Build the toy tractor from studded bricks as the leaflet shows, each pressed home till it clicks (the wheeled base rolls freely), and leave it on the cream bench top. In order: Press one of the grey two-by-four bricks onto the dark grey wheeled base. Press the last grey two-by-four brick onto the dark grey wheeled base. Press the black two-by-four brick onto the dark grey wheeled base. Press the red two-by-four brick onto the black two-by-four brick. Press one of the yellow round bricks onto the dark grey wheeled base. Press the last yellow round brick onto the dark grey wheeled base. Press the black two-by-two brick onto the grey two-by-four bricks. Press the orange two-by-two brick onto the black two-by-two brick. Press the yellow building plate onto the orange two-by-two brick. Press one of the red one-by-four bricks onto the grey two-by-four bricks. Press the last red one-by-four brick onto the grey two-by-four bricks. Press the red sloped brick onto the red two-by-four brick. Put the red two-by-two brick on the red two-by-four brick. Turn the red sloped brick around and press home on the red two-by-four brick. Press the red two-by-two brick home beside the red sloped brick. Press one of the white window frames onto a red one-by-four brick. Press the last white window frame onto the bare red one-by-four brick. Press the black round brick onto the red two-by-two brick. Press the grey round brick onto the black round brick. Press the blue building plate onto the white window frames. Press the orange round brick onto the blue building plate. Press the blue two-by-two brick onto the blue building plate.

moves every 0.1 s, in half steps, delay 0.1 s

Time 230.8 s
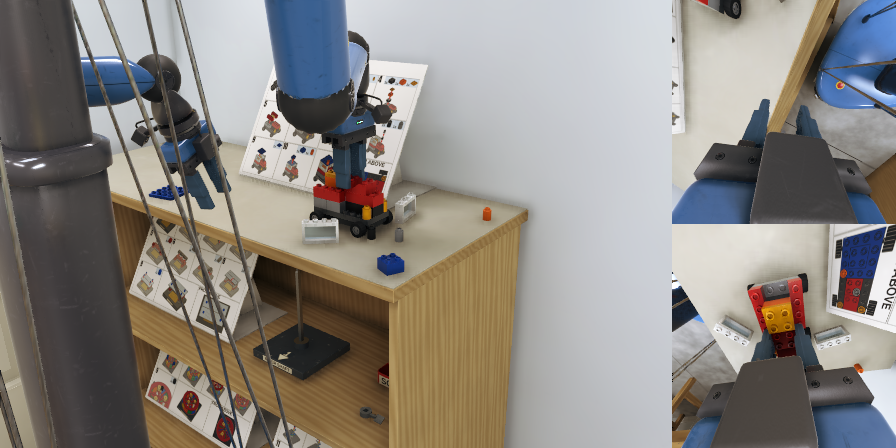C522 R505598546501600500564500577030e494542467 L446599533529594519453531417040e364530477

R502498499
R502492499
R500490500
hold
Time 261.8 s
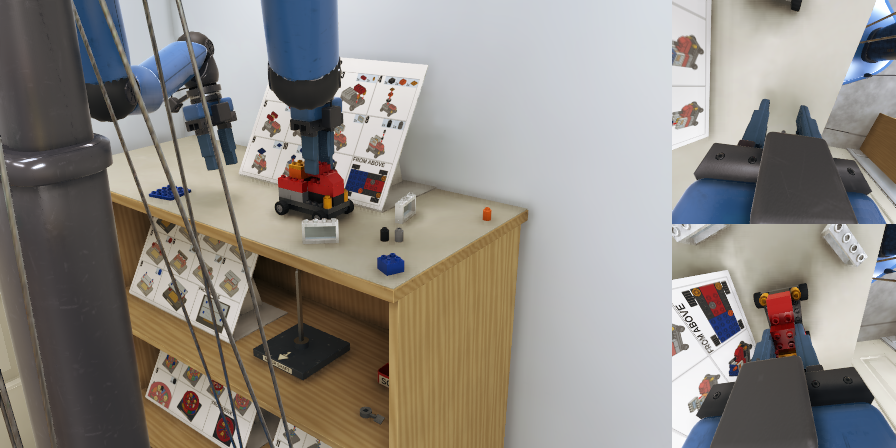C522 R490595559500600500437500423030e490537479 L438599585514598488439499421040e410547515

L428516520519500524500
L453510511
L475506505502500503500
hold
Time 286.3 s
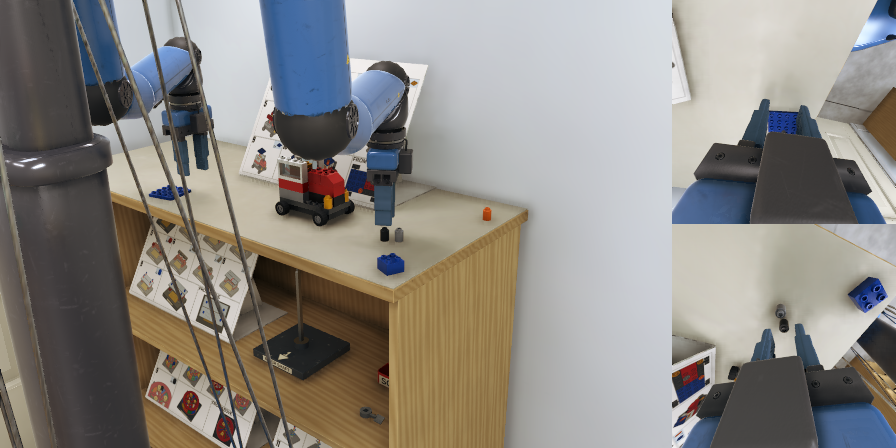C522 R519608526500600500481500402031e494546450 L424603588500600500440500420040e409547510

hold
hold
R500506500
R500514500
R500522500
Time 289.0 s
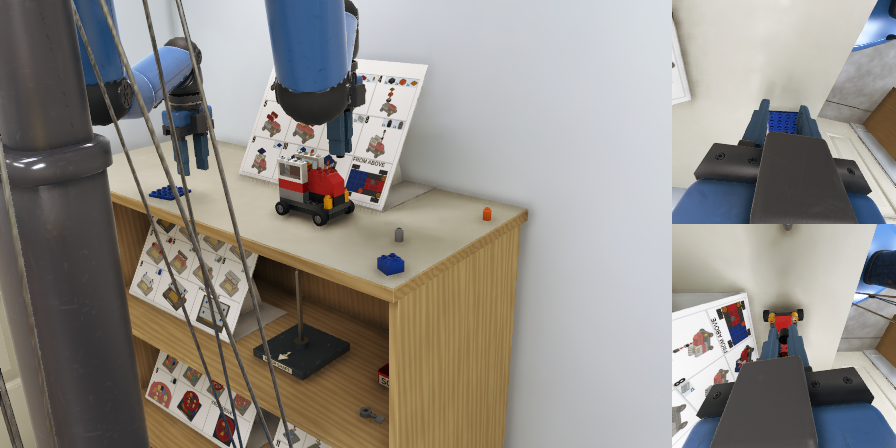C522 R499584552501600499445500416014e493540471 L424603588500600500440500420040e409547510

R472530535503518501500
R489530516503508501500
R498520504
R500510500500500500500
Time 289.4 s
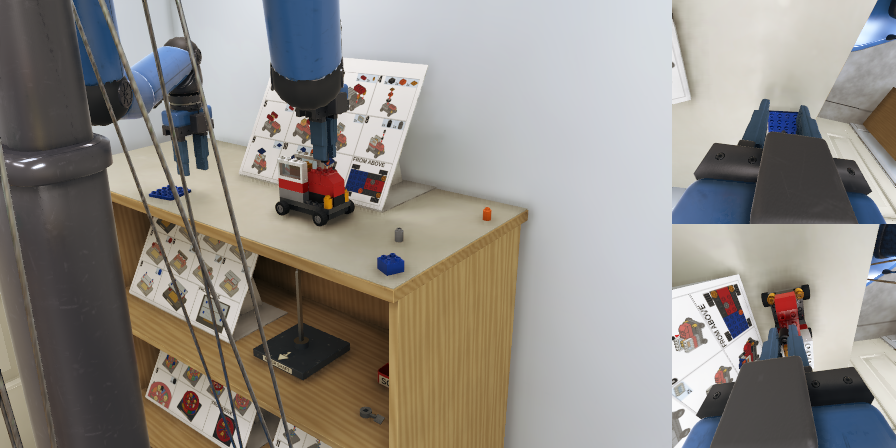C522 R493589559500600500436500423014e491537479 L424603588500600500440500420040e409547510

hold
hold
R501502497
R502504496
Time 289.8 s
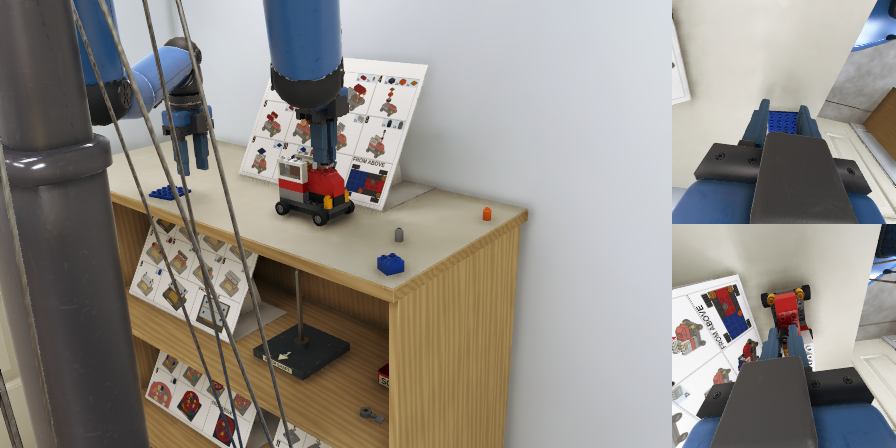C522 R493590559500600500436500423014e491537479 L424603588500600500440500420040e409547510

R502506496
R501506497
R499506498
R500504500
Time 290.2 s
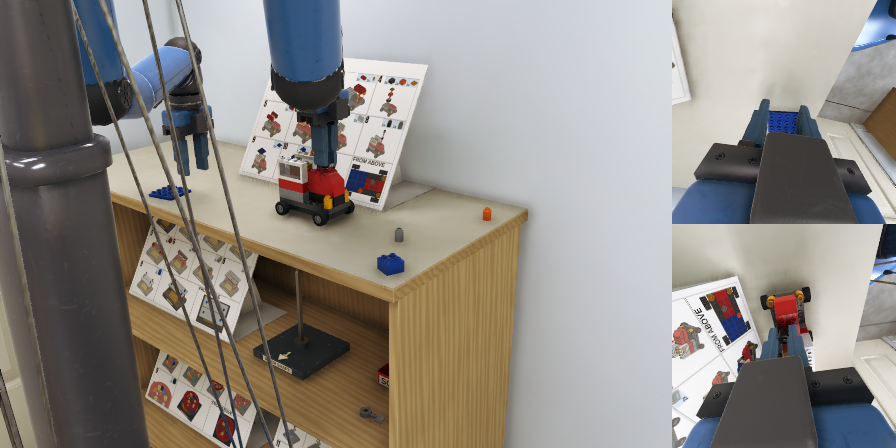C522 R493591558500600500436500423014e491537478 L424603588500600500440500420040e409547510

R500504500
hold
R500502500
R500504500
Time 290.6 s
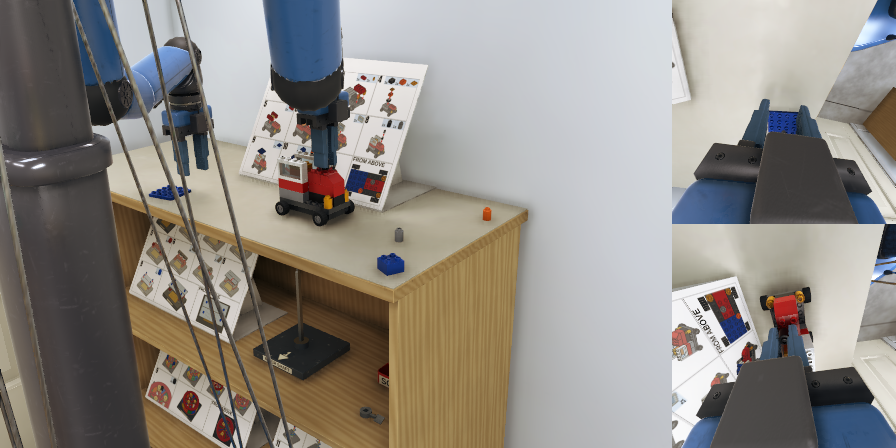C522 R493592558500600500436500423014e491537478 L424603588500600500440500420040e409547510

hold
R500508500500502500500
R500512500
R502518499
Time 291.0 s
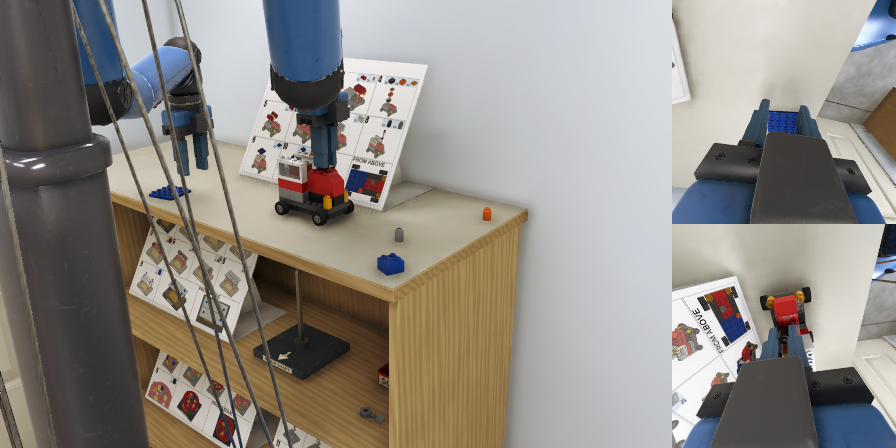C522 R493592558500600501436500424014e491537479 L424602588500600500440500420040e409547510

hold
hold
R502514496
R502510496
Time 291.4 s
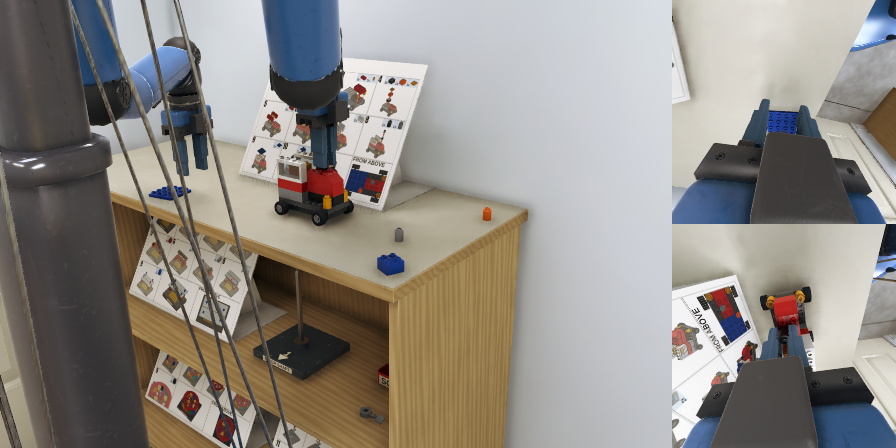C522 R493592559500600501435501424014e491537479 L423602588500600500440500420040e409547510

hold
hold
hold
R502502499
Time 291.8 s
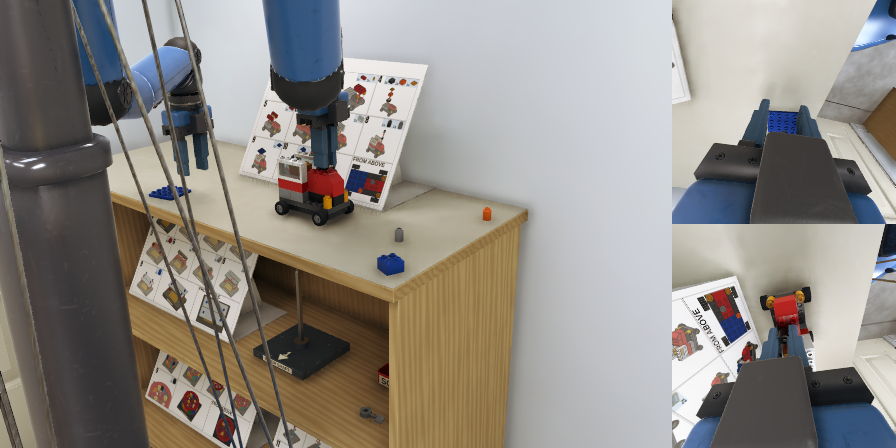C522 R493592558500600501435501424014e491537478 L424602588500600500440500420040e409547510

R502494499
R500492500
hold
R499496498
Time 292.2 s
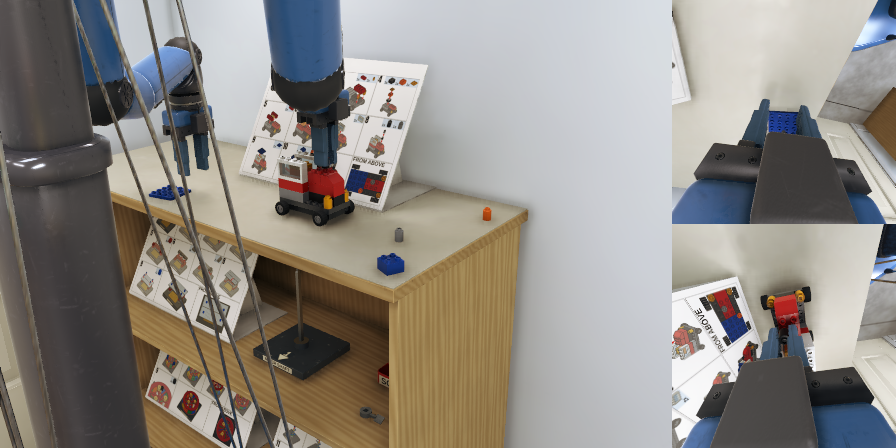C522 R493591558500600500435500424014e491537478 L424603589500600500440500420040e409547510

hold
hold
hold
R500502500
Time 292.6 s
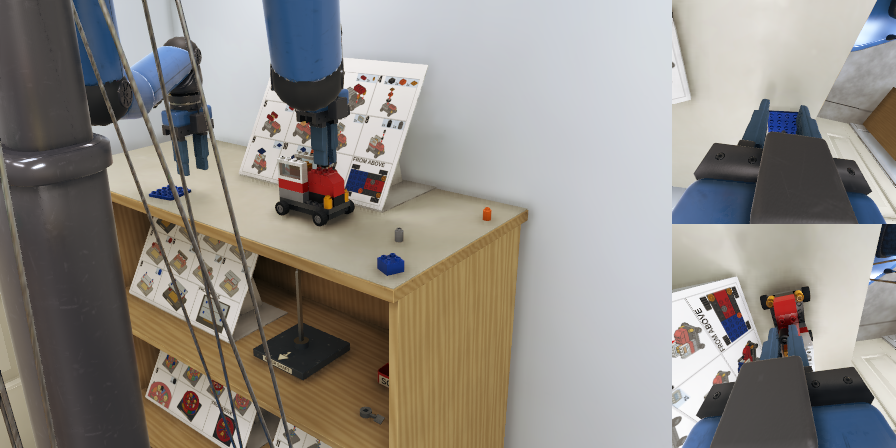C522 R493591558500600500435500424014e491537478 L424602588500600500440500420040e409547510

R500504500
R500504500
R500502500
R500502500
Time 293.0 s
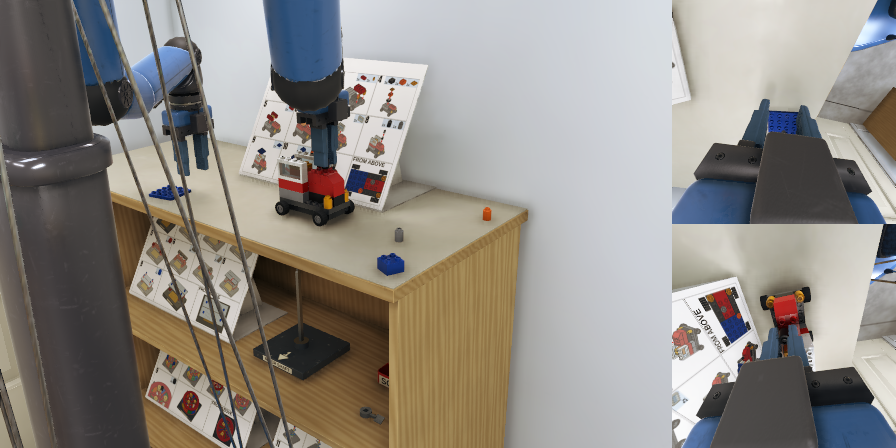C522 R493592558500600500435500424014e491537478 L424603588500600500440500420040e409547510

R500504500
hold
R500502500
R500504500
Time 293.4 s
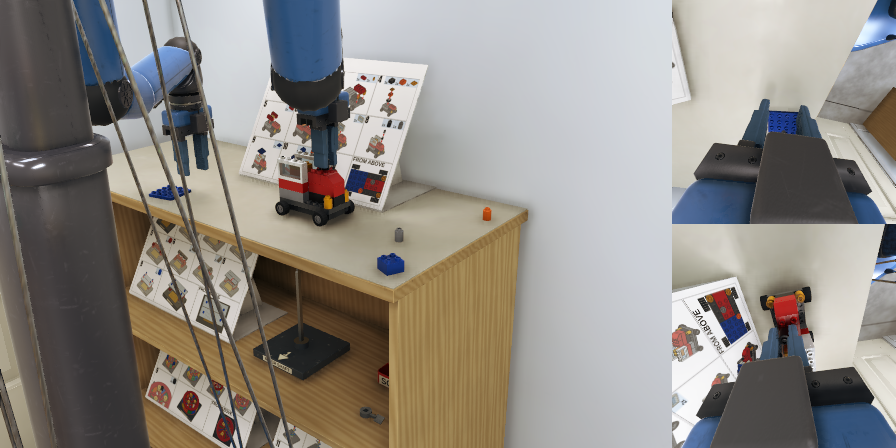C522 R493592558500600500435500424014e491537478 L424603588500600500440500420040e409547510

R500506500
R500510500
R500514500500498500500
R500512500
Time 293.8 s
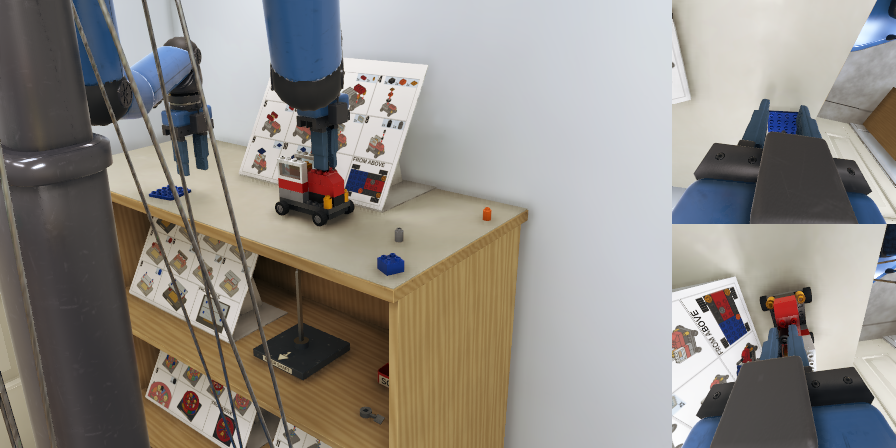C522 R493593558500600500436500424014e491537479 L424602588500600500440500420040e409547510

hold
R501506497
R501502497
R501500497
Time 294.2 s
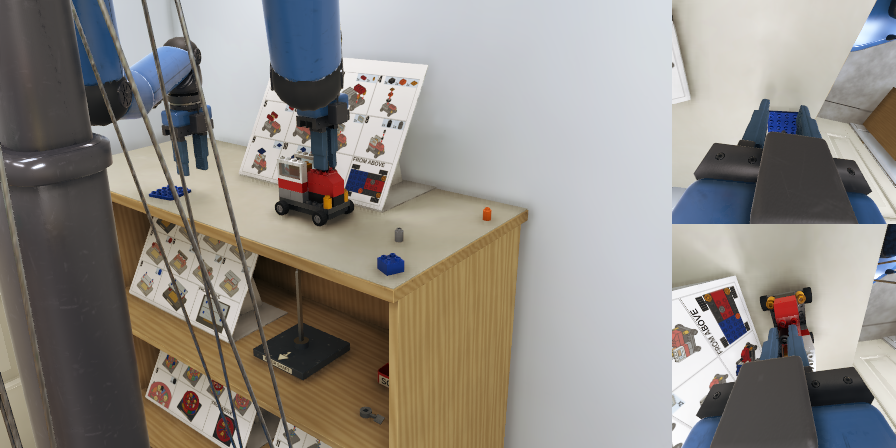C522 R493593559500600500436500423014e491537479 L424603588500600500440500420040e409547510

hold
hold
hold
hold
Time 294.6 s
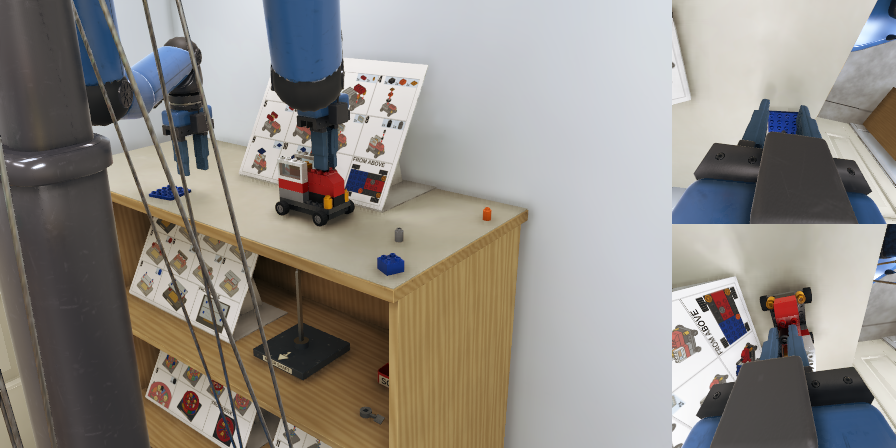C522 R493593558500600500436500423014e491537478 L424603588500600500440500420040e409547510

R500510500
R500516500
R501522497
R501526497
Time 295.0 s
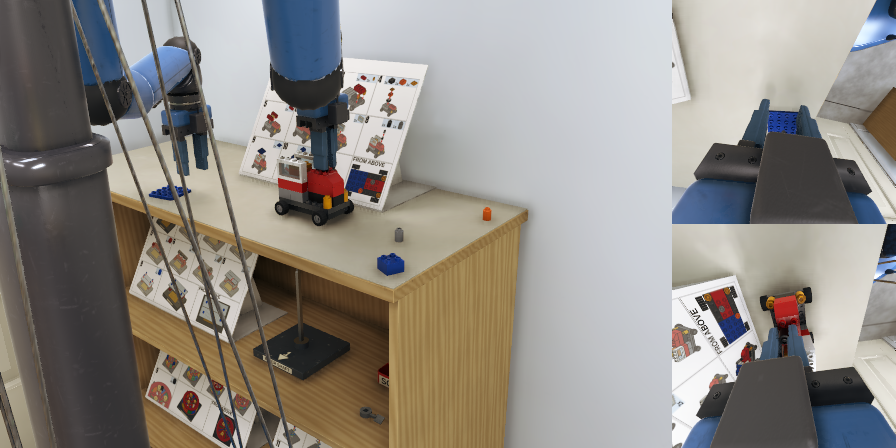C522 R493593559500600501436501423014e491537479 L423602588500600500440500420040e409547510

hold
R502524496
R502516496
R502506496
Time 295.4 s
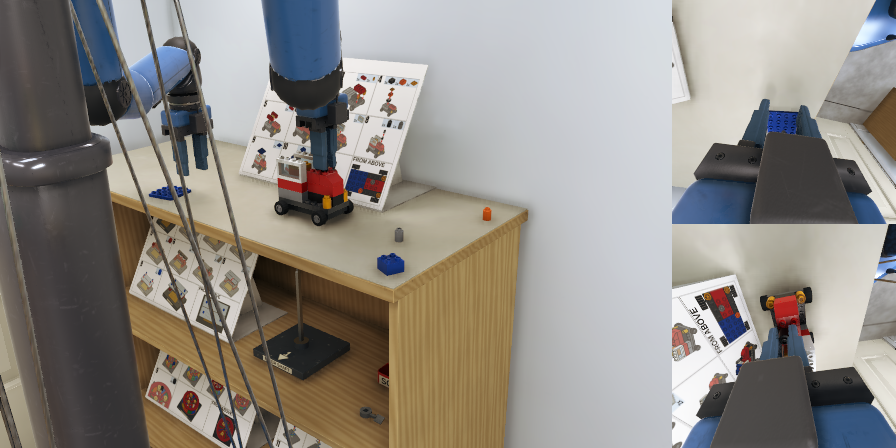C522 R493593559500600501436501423014e491537479 L423602588500600500440500420040e409547510

R502504496
R501502497
hold
hold
